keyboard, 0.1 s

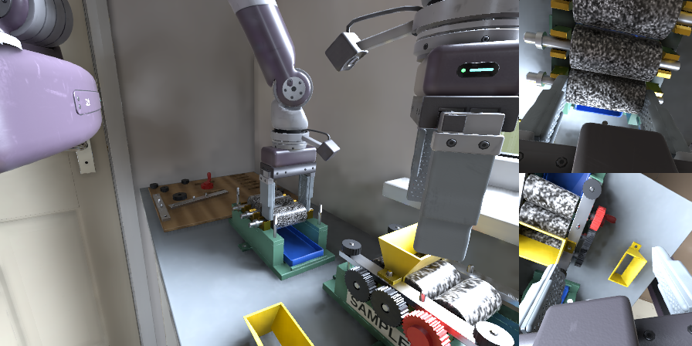R 146 93 203, 0 100 0, -44 0 -90, 94. L 53 212 471, -1 100 0, 88 1 48, 76. Base. Camera 304, 0 28 96, 100 0 0

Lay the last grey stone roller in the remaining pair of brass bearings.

L> x11
